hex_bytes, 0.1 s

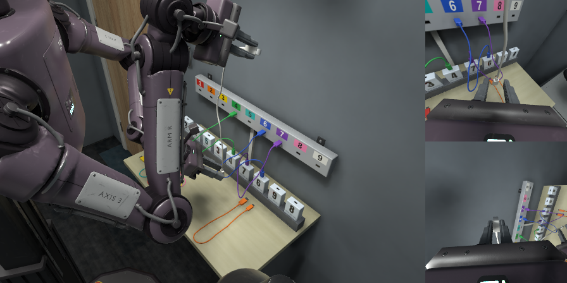R 76 243 597, 71 51 48, -27 83 -48, 15. L 18 637 634, 81 58 4, 9 -6 -99, 32. Base. Camera 796, 0 63 77, 100 0 0

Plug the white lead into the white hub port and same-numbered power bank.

807802801800800800FF38038088048348217BEB5F800800800
